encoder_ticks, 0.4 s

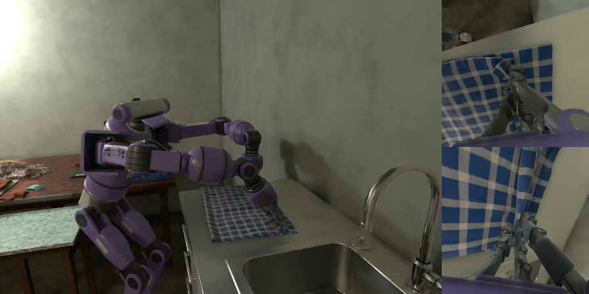R joints 123 62 -95 74 -79 48 -84, 813 -134 939, 42 26 -87, 74 46 50, 11. L joints 111 66 -72 92 94 -89 -6, 640 155 931, 0 -1 -100, 85 53 -1, 0. Torso joints 363. Camera 943 -1040 1463, -35 90 -26, 94 35 -2
3442,2757,967,2894,1148,2599,1095,11,3316,2799,1224,3097,3121,1034,1976,0,363

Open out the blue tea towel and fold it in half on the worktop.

3448,2730,978,2852,1162,2616,1079,64,3317,2792,1227,3054,3120,1029,1940,63,363
